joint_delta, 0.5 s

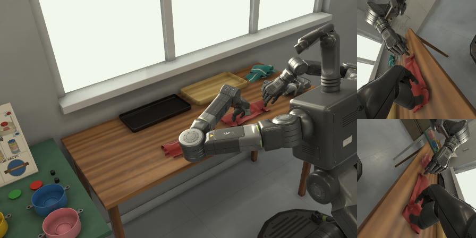R joints 79 53 -60 130 78 -66 -21, 435 -101 53, 34 -1 -94, 5 100 1, 18, tips 15 23 124, 15 70 125, 6 43 74, -10 40 66, -21 39 60. L joints 86 56 -68 129 81 -61 -22, 437 105 54, 34 1 -94, -4 100 -1, 18, tips 15 -24 124, 15 -70 125, 6 -44 74, -10 -40 66, -21 -39 59. Torso joints 146. Base. Camera -529 1038 937, 71 -44 -55, -56 -82 -6

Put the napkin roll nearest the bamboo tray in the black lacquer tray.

R566481511461544443620506t500496500i500504500m500500500r500500500l500500500 L567483505462546447619507t500505500i500496500m500500500r500500499l500500500 T499 B500500500
